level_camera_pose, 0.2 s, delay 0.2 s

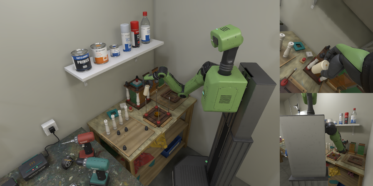R 23 786 1184, -10 98 19, -82 -18 54, 32, tips 15 22 124, 24 70 125, 7 69 125, -10 38 59. Base. Camera 1067, -3 58 81, 100 5 0
R506697546490598519418482554032t500500500i500500500m500500500r500500500 B500500500

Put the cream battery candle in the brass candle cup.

R506696546490598519418482554018t501515496i499492498m500492497r500500501 B500500470
